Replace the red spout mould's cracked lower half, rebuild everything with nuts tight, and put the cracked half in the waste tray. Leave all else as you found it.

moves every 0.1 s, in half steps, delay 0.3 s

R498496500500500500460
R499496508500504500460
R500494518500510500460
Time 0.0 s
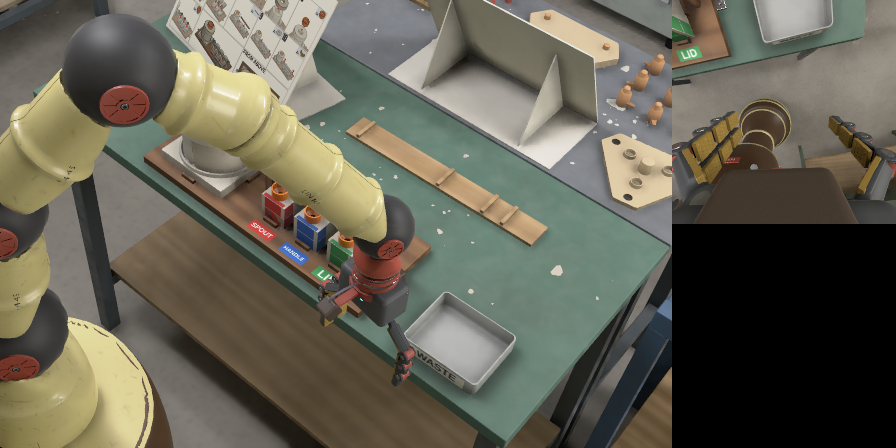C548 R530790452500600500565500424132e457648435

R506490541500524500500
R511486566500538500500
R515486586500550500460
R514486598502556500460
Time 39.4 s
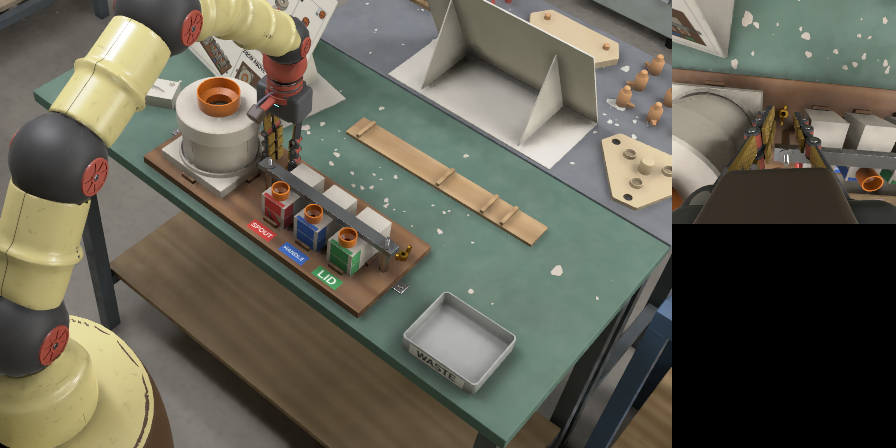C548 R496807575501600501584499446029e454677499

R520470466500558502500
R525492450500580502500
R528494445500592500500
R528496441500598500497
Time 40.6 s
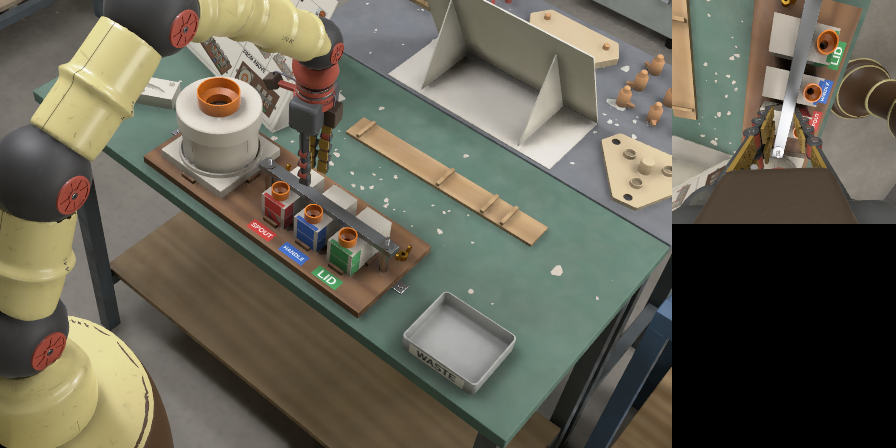C548 R511796548501600501439501420031e457665481

R500502496
hold
hold
hold
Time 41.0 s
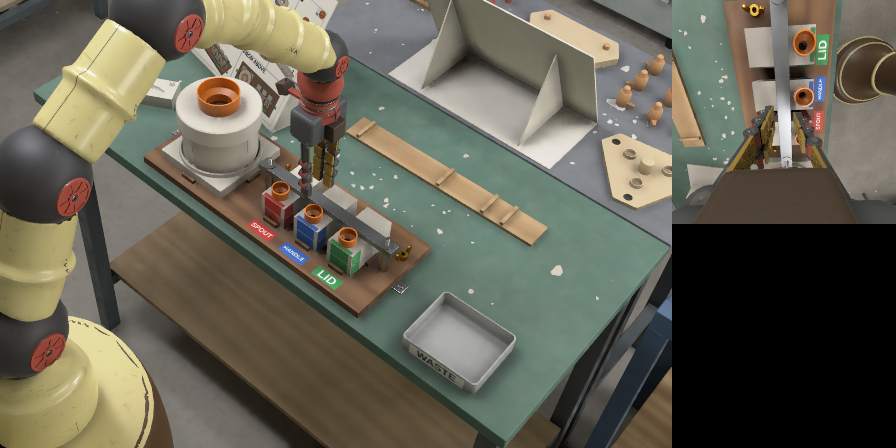C548 R511798547501600500434501425031e459666481

hold
R500506498
R500514498
R500522496
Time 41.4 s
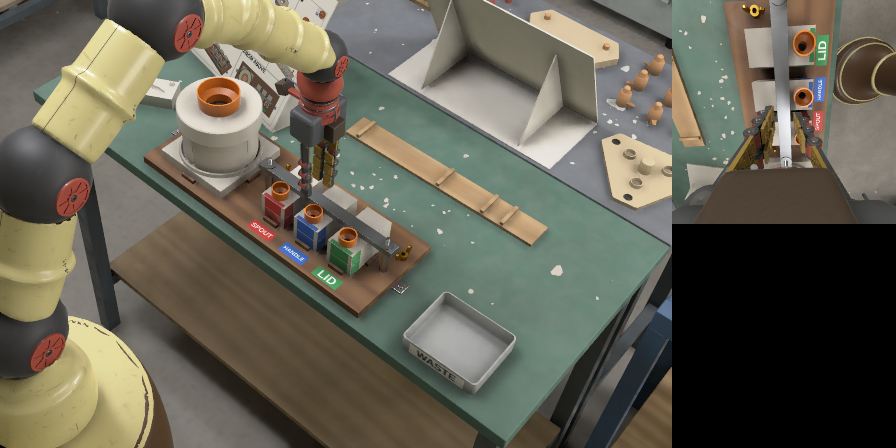C548 R511798547501600500434501425031e458665481

R500522496
R500520496
R500514498
hold
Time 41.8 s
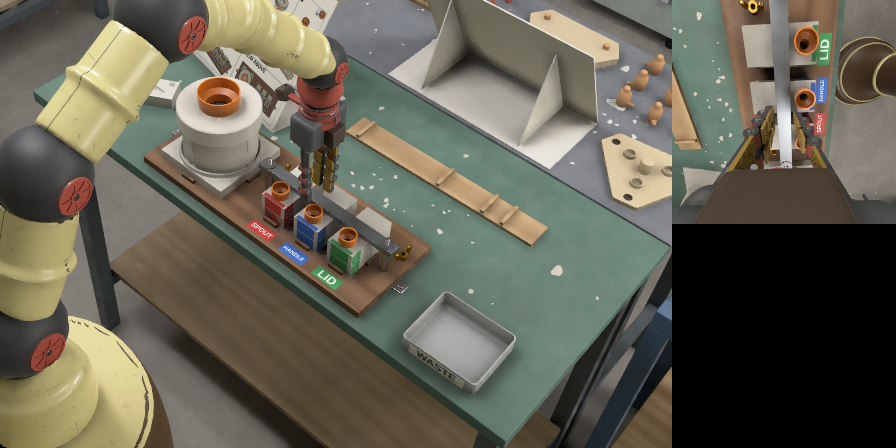C548 R511803547501600500434501424031e460668482

hold
R498498496502500500481
Re511502513
R500498496500500500500
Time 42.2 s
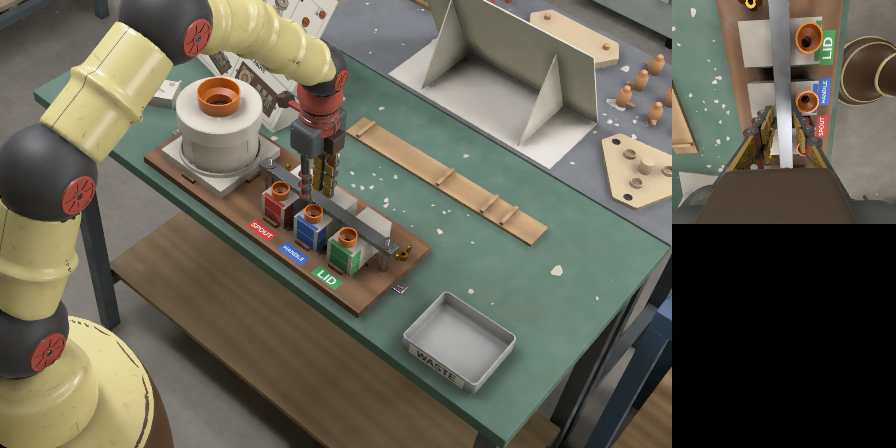C548 R511805547501600500434501424031e460669483

hold
hold
R498496498
hold
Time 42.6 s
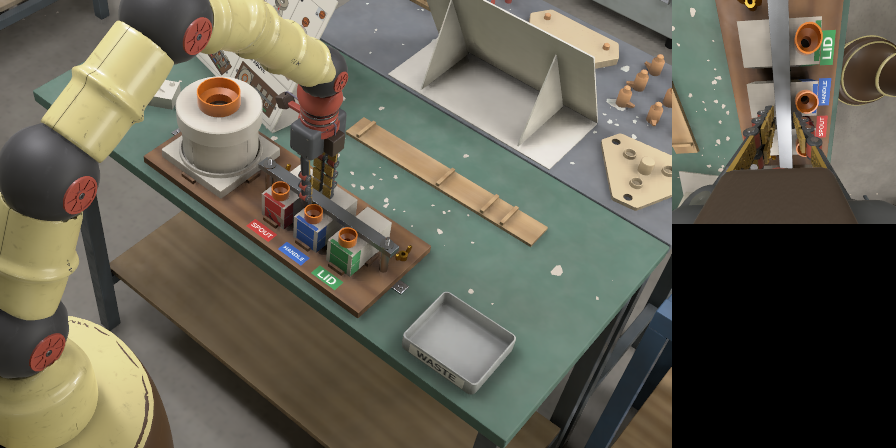C548 R511805547501600500434501424027e461668484

hold
hold
hold
R500494498
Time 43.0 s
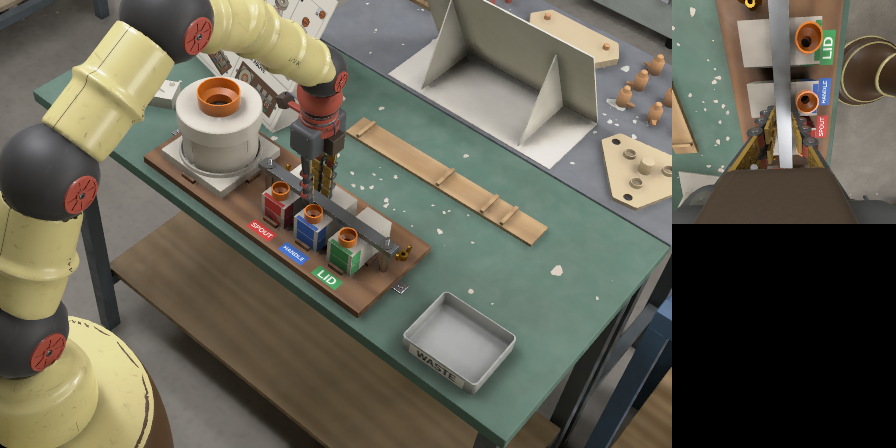C548 R511805547501600500434501424024e461668484

R500486498
R500476498
R500468496
R500464496
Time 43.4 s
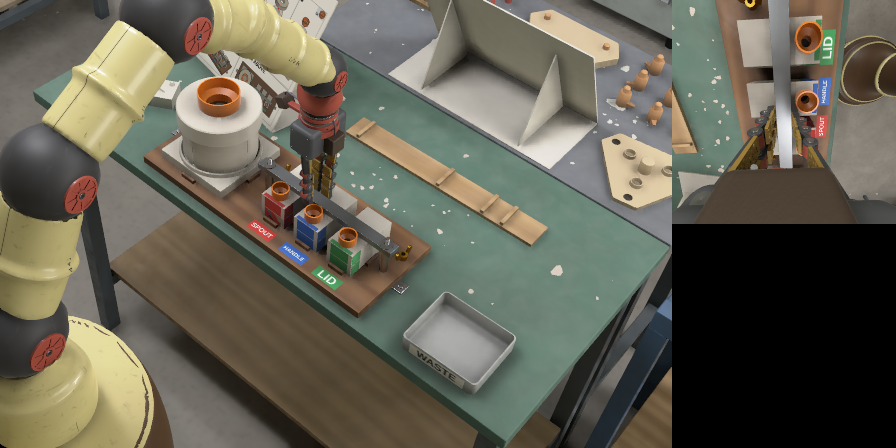C548 R511805547501600500434501424023e461668483

R500464498
R500464500
R504462504
R511460513
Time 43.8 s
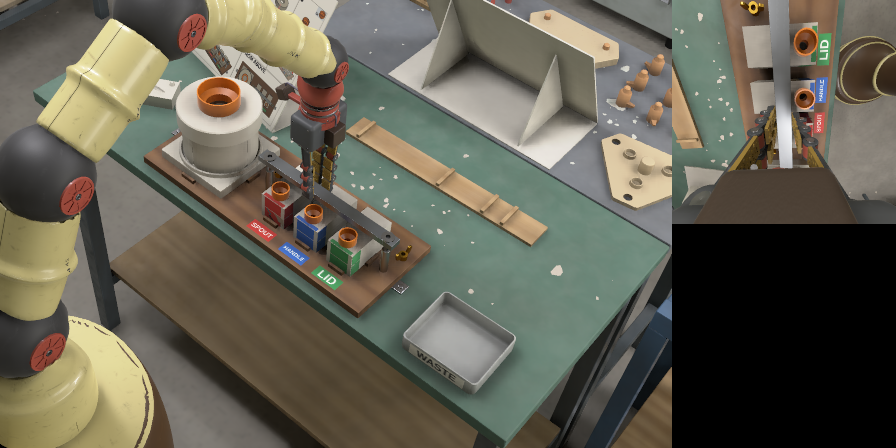C548 R511798547501600501434501424023e459665481

R523472533
R535488550
R542496559
R540500559
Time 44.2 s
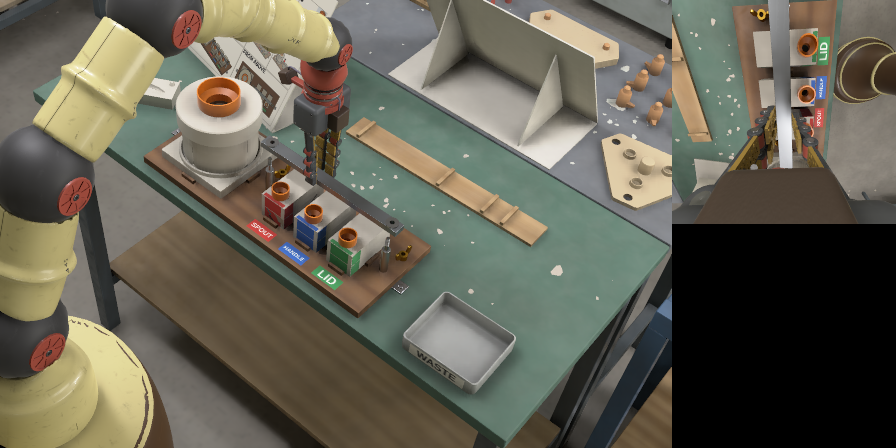C548 R515792552501600501434501424023e459665482

R533514548
R525532535
R514538518
R504530502
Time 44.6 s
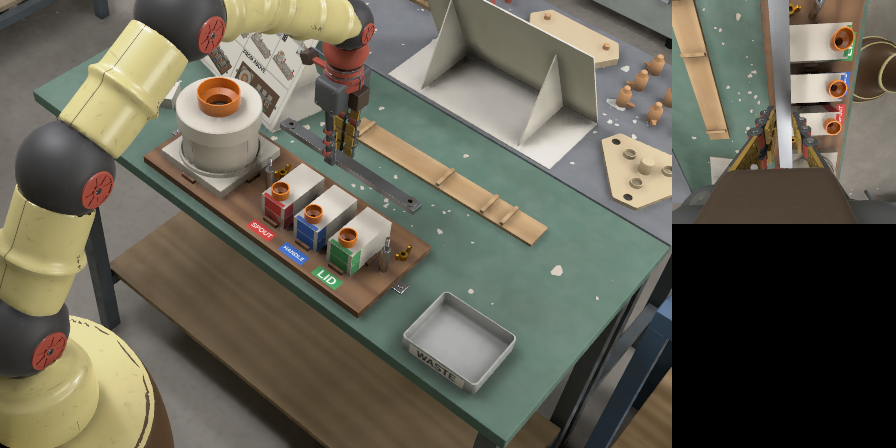C548 R523795564500600500434500424023e465674490

R498514496
hold
hold
hold
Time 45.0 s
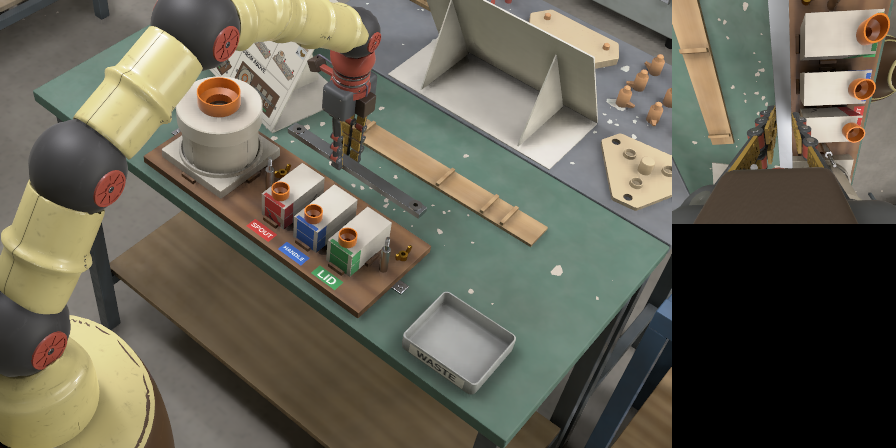C548 R524801566501600501434501424023e467679493

R502508498
R502524498
R500544496
R500554496
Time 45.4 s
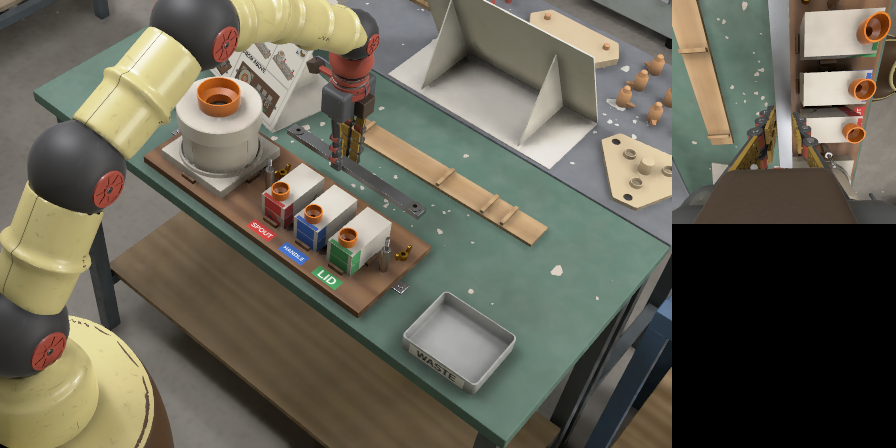C548 R524802566501600501434501424023e468679494

R498552496
R498542496
R500524498
R500512498
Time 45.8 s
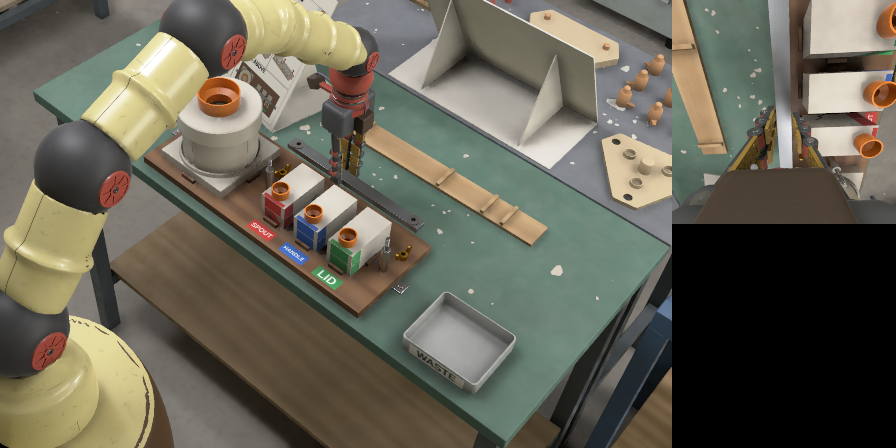C548 R524813566500600500434500424023e470685497

R498506496
R498508496500500500515
R500504496500500500506
R500500498
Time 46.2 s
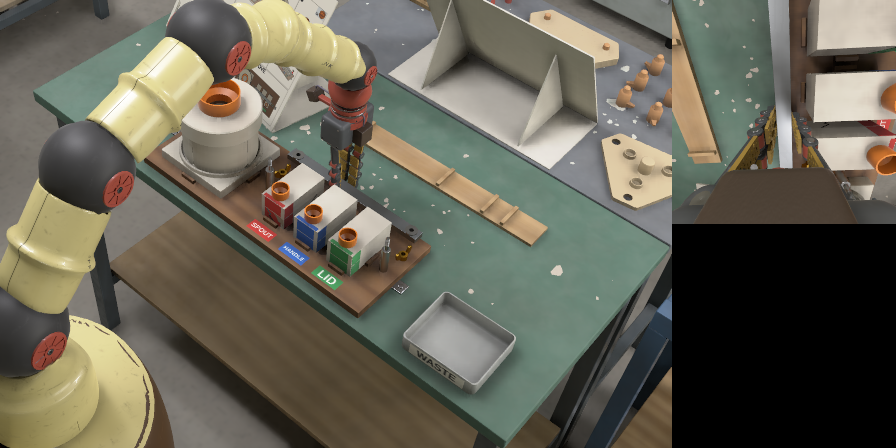C548 R524819566501600501434501424023e471688498

hold
hold
hold
hold
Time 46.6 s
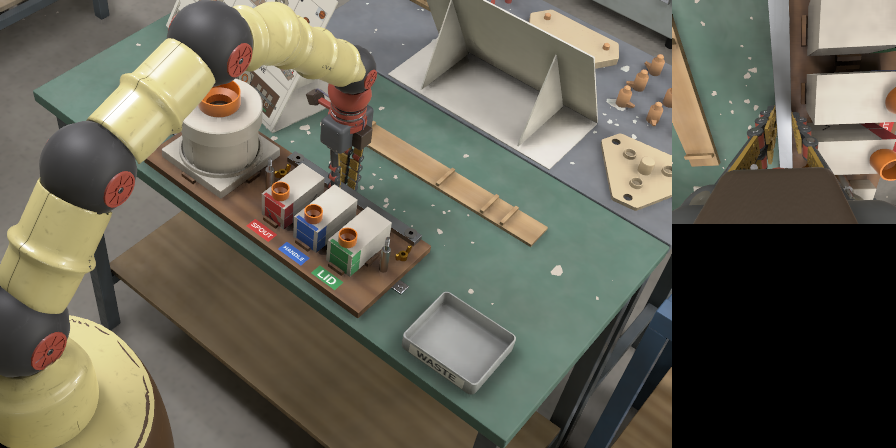C548 R524819566501600500434501424026e471688498

hold
R500480496
R500460496
R500430498
R496410496
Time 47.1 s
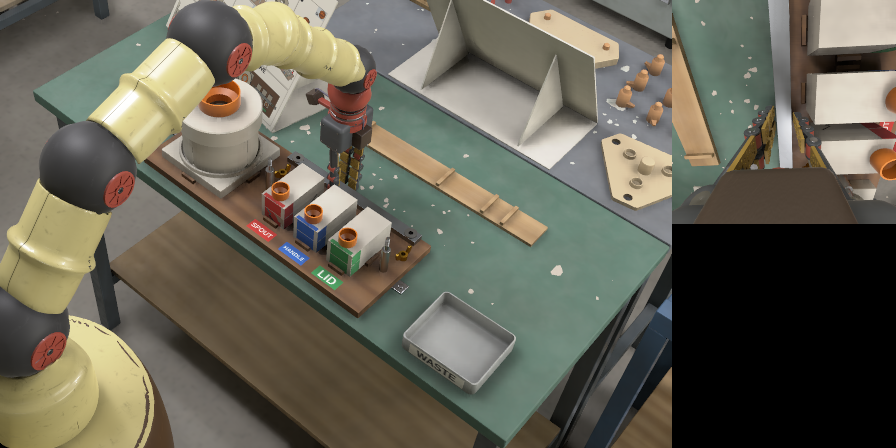C548 R524819566501600500434501424030e471688498

R496400498500496500500
R493414493500484500533
R477448486498456500500
R464478480498426500500
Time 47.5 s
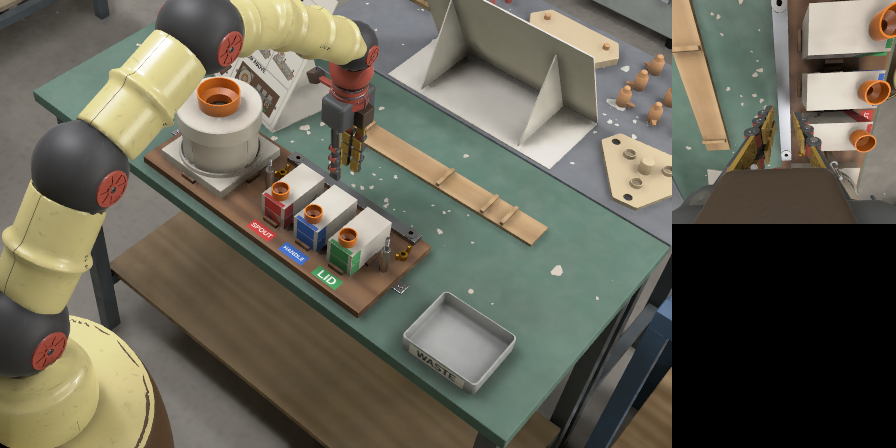C548 R524802566501600501435501424030e467679493

R452494477498408502500
R448496474498400502500
R447496472500396500500
R449496470500396500500
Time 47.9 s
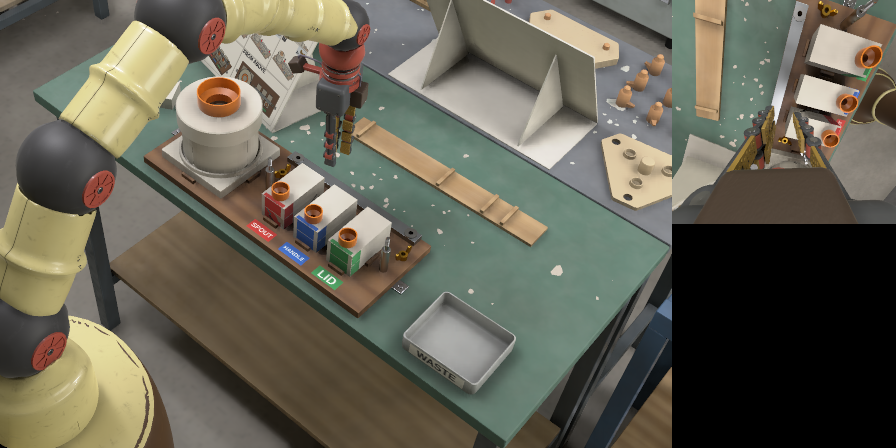C548 R516795562501600500487500401037e462672490

R451496473500400500500
R456498477498410502500
R470504483498438502500
R483510488500466500500
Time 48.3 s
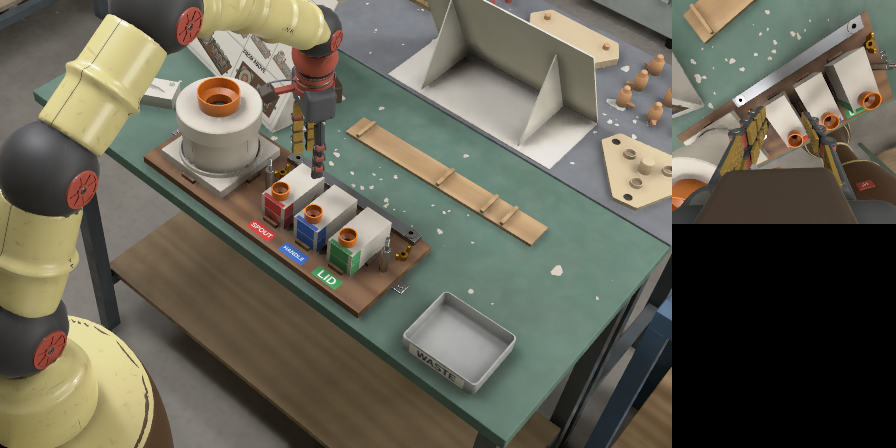C548 R505795557501600501558500418063e456666485

R493506493500484500500
hold
hold
hold
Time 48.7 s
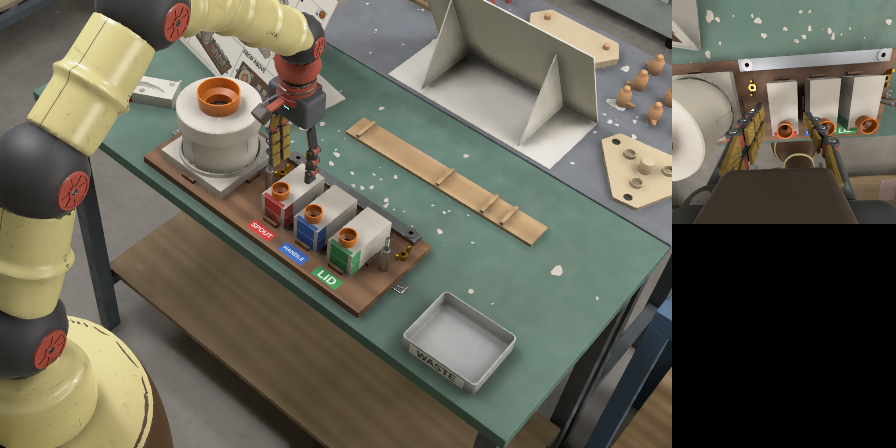C548 R502797556501600500576499435063e454665485

R500514496
R500532496
R498550496
R500554498
R498546496
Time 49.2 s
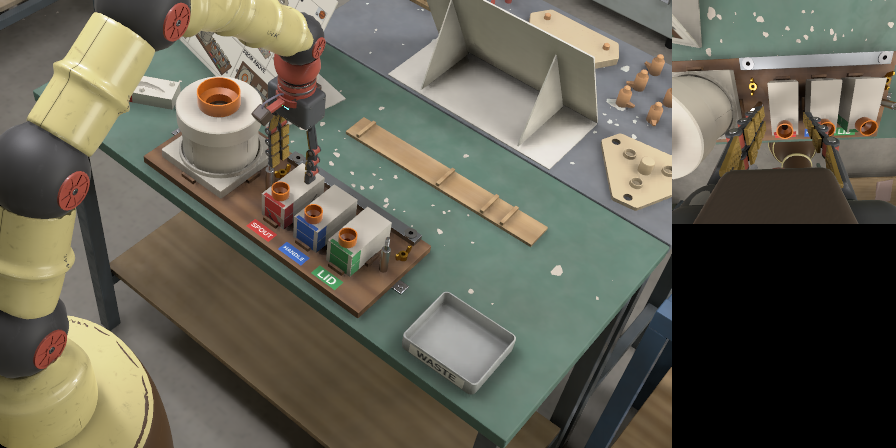C548 R502799555501600500576500435063e455667486

R500526496
R498508496
hold
hold
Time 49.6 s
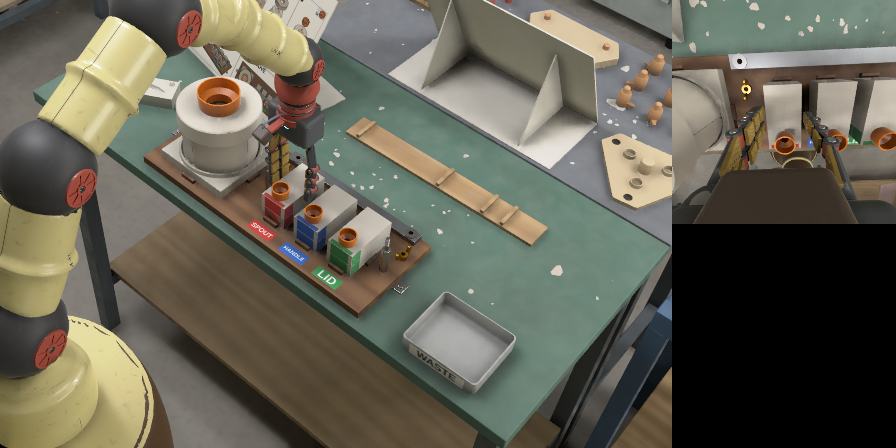C548 R502810556501600500576499435063e457672489

R500496498500500500483
R500498498
R500498498
hold
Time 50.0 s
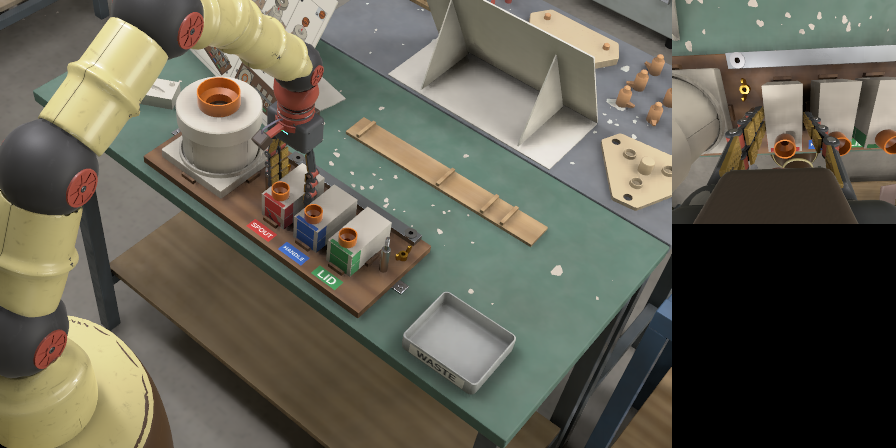C548 R501811555501600500576500435063e457672490

hold
hold
hold
hold
